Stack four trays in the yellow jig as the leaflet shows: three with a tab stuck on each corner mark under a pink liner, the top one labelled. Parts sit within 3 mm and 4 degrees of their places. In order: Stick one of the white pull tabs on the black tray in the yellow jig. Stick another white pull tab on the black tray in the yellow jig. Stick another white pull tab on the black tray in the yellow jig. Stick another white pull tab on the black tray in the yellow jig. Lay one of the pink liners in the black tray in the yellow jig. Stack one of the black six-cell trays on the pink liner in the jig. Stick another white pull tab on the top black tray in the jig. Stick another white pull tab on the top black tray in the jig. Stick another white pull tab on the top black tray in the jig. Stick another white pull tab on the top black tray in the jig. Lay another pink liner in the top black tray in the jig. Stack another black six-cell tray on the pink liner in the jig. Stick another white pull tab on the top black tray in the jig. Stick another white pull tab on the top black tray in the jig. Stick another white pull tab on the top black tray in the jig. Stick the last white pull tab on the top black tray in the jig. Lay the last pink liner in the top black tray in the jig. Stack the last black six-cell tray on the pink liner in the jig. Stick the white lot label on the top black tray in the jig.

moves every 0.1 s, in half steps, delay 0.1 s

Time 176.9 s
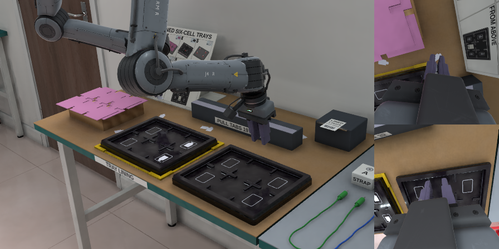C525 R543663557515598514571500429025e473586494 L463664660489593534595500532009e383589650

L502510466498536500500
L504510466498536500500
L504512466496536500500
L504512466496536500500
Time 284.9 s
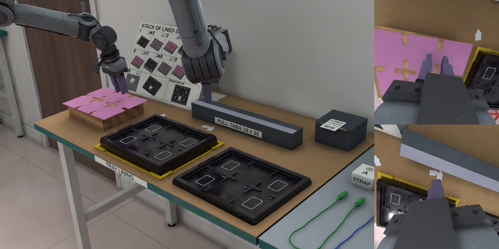C525 R509661630506598518595500469008e506594534 L430662671515598515571500429024e345574641

R506514497504530498500
R504526498502526498500
R504554498502520498500
R504576498502514500500
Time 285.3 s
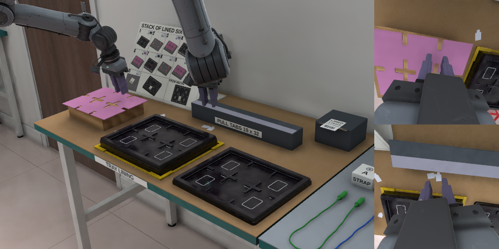C525 R510666629511598519586500449025e510593533 L430662671515598515571500429024e345574641

R504574498502508500500
R500556500502506498500e512496517
R500530500e509496511
Re504498502
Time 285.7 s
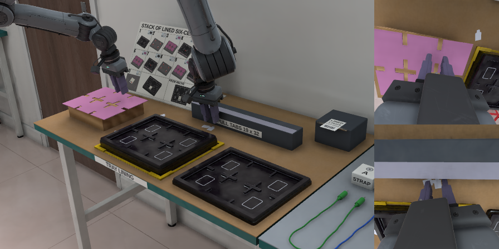C525 R511680629513597519583500444025e512592536 L430662671515598515571500429024e345573641

hold
hold
R500512500
R502524500500502500500
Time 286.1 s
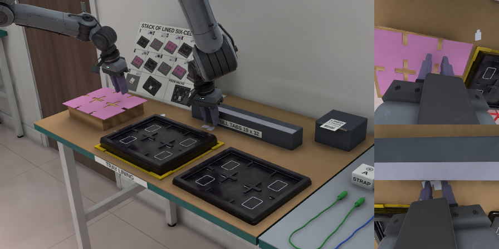C525 R511681629513597519583500444025e512592536 L430663671515598515571500429024e345573641

R500522502
R500512502
R500504500
hold
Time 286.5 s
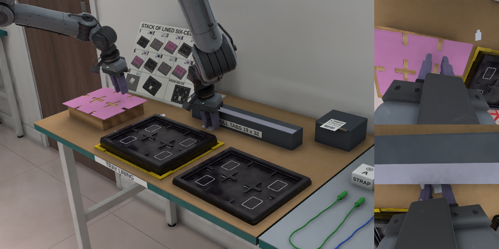C525 R511684629513597519582500443025e512592538 L430662671515598515571500429024e345573641

R500502500500500500497
hold
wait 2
R500502500500500502496
hold
